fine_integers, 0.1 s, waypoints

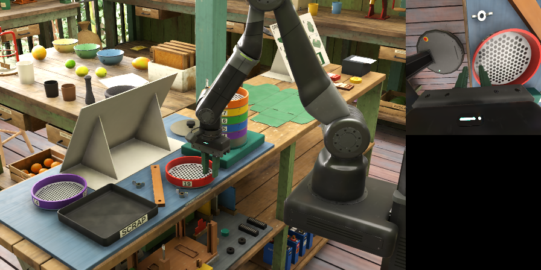R 426 93 59, 0 0 -100, 100 -7 0, 24. Camera -261 1218 796, 49 -77 -42, -84 -54 0
42571,9341,5871,-22935,-21453,-26,2448

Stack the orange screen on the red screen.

42479,7796,10152,-23101,-21304,-12,2449
